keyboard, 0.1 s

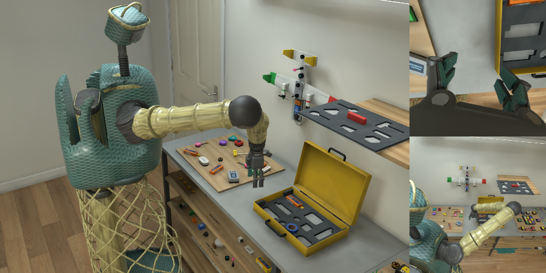R 231 1066 1573, 1 100 -1, 14 -1 -99, 88. Base. Camera 1188, -1 46 89, 100 2 0

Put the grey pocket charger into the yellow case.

> a12 w21
